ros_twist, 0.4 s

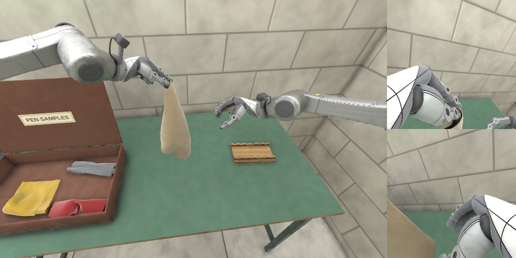R 613 -170 1093, 0 74 -67, 100 1 0, 49, tips 13 18 134, 25 84 135, 7 83 135, -11 43 71. L 641 15 1243, 1 -76 -64, -100 -1 0, 0, tips 17 -44 135, 27 -55 136, 5 -49 134, -11 -46 60. Base. Camera 135 -10 1511, 72 -9 -69, -12 -99 0

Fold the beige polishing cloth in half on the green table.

right_twist: {linear: {x: 0.000, y: 0.000, z: 0.000}, angular: {x: 0.00, y: 0.00, z: 0.00}}
right_gripper: {position: 0.049}
right_thumb: {thumb_x: 0.000, thumb_y: 0.000, thumb_z: 0.000}
right_index: {index_x: 0.000, index_y: 0.000, index_z: 0.000}
right_middle: {middle_x: 0.000, middle_y: 0.000, middle_z: 0.000}
right_ring: {ring_x: 0.000, ring_y: 0.000, ring_z: 0.000}
left_twist: {linear: {x: 0.000, y: 0.000, z: 0.000}, angular: {x: 0.00, y: 0.00, z: 0.00}}
left_gripper: {position: 0.000}
left_thumb: {thumb_x: 0.000, thumb_y: 0.000, thumb_z: 0.000}
left_index: {index_x: 0.000, index_y: 0.000, index_z: 0.000}
left_middle: {middle_x: 0.000, middle_y: 0.000, middle_z: 0.000}
left_ring: {ring_x: 0.000, ring_y: 0.000, ring_z: 0.000}
cmd_vel: {linear: {x: 0.000, y: 0.000}, angular: {z: 0.000}}
